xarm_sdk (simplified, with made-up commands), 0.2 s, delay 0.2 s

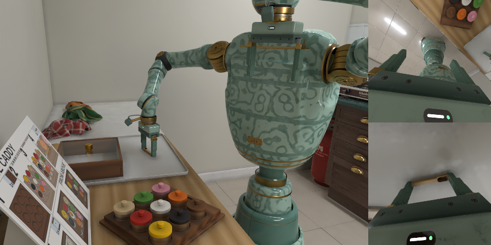R 305 -417 840, 0 -1 -100, -22 -97 1, 89. L 357 152 1222, 0 -1 -100, 0 -100 1, 110. Base. Camera 1019 510 1296, -68 -68 -27, -71 70 2
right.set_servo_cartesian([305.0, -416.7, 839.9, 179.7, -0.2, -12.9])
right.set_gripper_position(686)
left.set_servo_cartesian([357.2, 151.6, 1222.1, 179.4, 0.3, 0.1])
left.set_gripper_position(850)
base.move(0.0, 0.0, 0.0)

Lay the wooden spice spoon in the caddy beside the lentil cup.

right.set_servo_cartesian([307.9, -409.3, 866.4, 179.7, -0.2, -12.4])
right.set_gripper_position(609)
left.set_servo_cartesian([357.4, 151.6, 1222.0, 179.4, 0.3, 0.1])
base.move(-0.1, -0.1, 0.0)
